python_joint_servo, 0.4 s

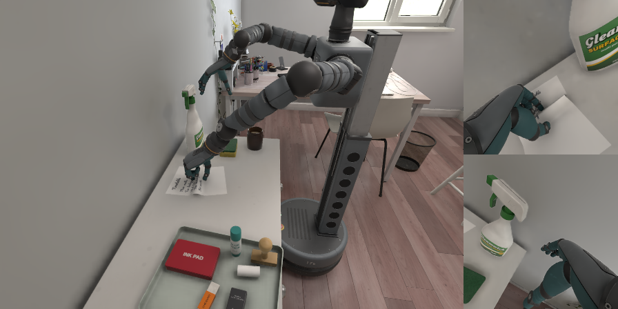R joints 104 11 -90 89 -113 85 -101, 498 45 1020, 0 0 -100, 100 0 0, 96, tips 15 -12 123, 21 106 124, 4 106 125, -13 107 122, -28 104 102. L joints -62 124 22 90 64 -19 64, 508 365 835, 0 0 -100, -99 -11 0, 14, tips 15 -25 125, 15 -66 126, 6 -43 74, -10 -41 66, -21 -39 60. Torso joints 697. Camera 295 984 1378, 12 -81 -57, -99 -14 -2
right.servo_j([1.807, 0.189, -1.577, 1.554, -1.973, 1.485, -1.757])
right.gripper.move(0.096)
right.move_thumb(0.015, -0.012, 0.123)
right.move_index(0.021, 0.106, 0.124)
right.move_middle(0.004, 0.106, 0.125)
right.move_ring(-0.013, 0.107, 0.122)
right.move_little(-0.028, 0.104, 0.102)
left.servo_j([-1.075, 2.165, 0.384, 1.569, 1.122, -0.326, 1.111])
left.gripper.move(0.014)
left.move_thumb(0.015, -0.025, 0.125)
left.move_index(0.015, -0.066, 0.126)
left.move_middle(0.006, -0.043, 0.074)
left.move_ring(-0.010, -0.041, 0.066)
left.move_little(-0.021, -0.039, 0.060)
torso.move(0.697)

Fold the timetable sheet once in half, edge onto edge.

right.servo_j([1.810, 0.193, -1.575, 1.564, -1.971, 1.488, -1.753])
left.servo_j([-1.012, 2.159, 0.350, 1.599, 1.167, -0.345, 1.069])
left.gripper.move(0.001)
left.move_thumb(0.015, -0.039, 0.122)
left.move_index(0.017, -0.048, 0.123)
left.move_middle(0.006, -0.043, 0.073)
left.move_ring(-0.010, -0.041, 0.065)
left.move_little(-0.021, -0.039, 0.058)
